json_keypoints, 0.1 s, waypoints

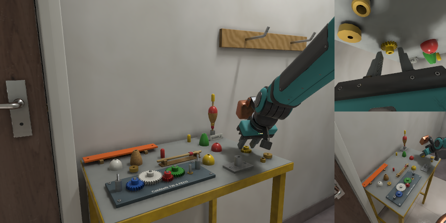R 690 53 27, 62 13 -77, -20 98 0, 36. Camera -78 287 289, 98 7 -17, 6 -100 -2
{"arm": {"points": [614.8, 37.8, 119.3, 695.2, 25.7, 26.7, 683.9, 80.5, 26.6]}}

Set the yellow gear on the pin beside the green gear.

{"arm": {"points": [614.6, 38.0, 117.4, 694.9, 25.8, 24.7, 683.6, 80.6, 24.7]}}
